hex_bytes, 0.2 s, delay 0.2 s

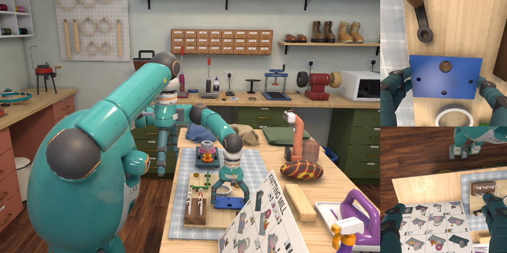R -59 322 741, 0 100 0, 9 0 100, 126, tips 0 -75 146, 12 74 147, -12 74 147. L 156 622 1023, 0 100 0, -100 0 7, 104, tips 0 63 146, 12 -58 147, -12 -58 147. Base. Camera 1540, 0 30 95, 100 -1 0

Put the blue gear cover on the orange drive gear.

8008008008008008000008008008008008008008008008006578607668037FE7F347B8008197F98007E67FA8007E67FA800800800
